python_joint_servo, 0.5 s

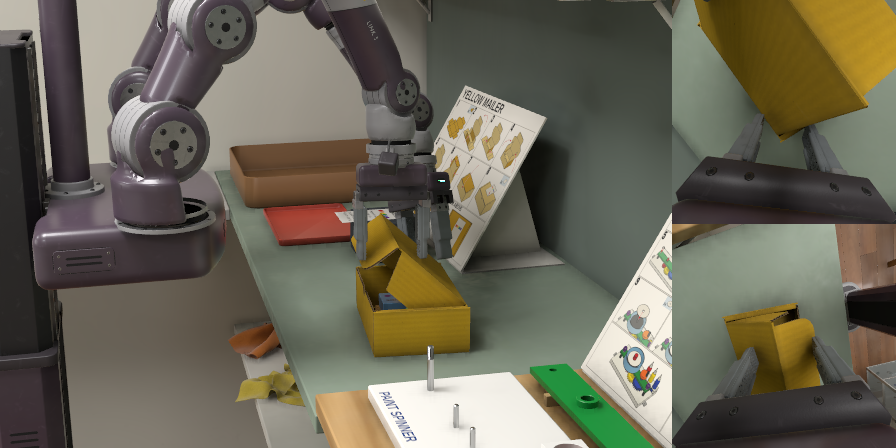R joints -14 29 1 124 -11 30 -59, 378 -130 139, -3 -11 -99, -99 11 2, 76. L joints -15 30 35 82 38 31 17, 471 7 87, 5 -34 -94, -55 77 -31, 55. Torso joints 786. Base. Camera -5 -1613 584, 19 95 -26, 98 -21 -2
right.servo_j([-0.250, 0.506, 0.012, 2.170, -0.195, 0.520, -1.038])
right.gripper.move(0.076)
left.servo_j([-0.259, 0.519, 0.610, 1.430, 0.657, 0.540, 0.293])
left.gripper.move(0.055)
torso.move(0.786)
base.move(0.000, 0.000, 0.000)

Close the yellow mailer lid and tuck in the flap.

right.servo_j([-0.268, 0.521, 0.090, 2.192, -0.455, 0.319, -0.754])
right.gripper.move(0.056)
left.servo_j([-0.259, 0.524, 0.626, 1.424, 0.678, 0.518, 0.261])
